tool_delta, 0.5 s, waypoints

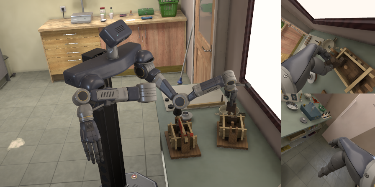R -235 757 911, 0 100 0, 34 0 -94, 96, tips 15 -12 123, 21 106 124, 4 106 125, -13 107 122, -28 104 102. L 503 897 1462, -4 100 -6, -47 -7 -88, 14, tips 15 -31 124, 23 -60 126, 6 -60 125, -10 -43 56, -22 -41 51. Base. Camera 1908, -3 48 88, 100 7 0

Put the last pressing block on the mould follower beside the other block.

R500500500 L529553579509505471487t502480494i498512496m500509496r500500500l500500500 B500500500
